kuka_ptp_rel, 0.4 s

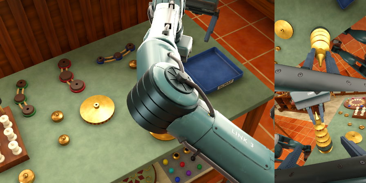R joints 59 58 -44 98 -52 79 -59, 450 -178 287, -6 86 -50, 100 7 0, 110. L joints 120 5 -110 84 122 -78 166, 441 -32 263, 0 0 -100, -99 -12 0, 28. Torso joints 378. Base. Camera 195 504 891, 35 -54 -77, -87 -49 -5

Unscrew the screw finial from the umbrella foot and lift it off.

L: PTP_REL {A1 -0.07, A2 0.06, A3 0.06, A4 0.07, A5 -0.07, A6 0.11, A7 -0.04}
L: GRIP(41.8)
